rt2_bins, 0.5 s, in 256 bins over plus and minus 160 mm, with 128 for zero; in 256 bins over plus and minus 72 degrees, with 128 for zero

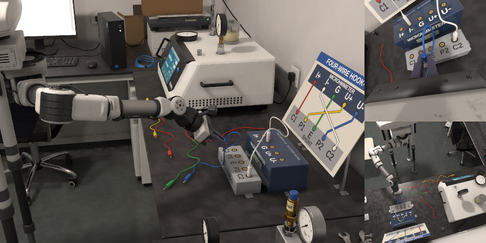R 852 -233 132, 76 2 -65, -15 -97 -20, 11. Camera 418 -1430 804, 22 88 -42, 97 -24 -1

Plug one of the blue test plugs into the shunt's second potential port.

0 165 84 114 110 121 134 255
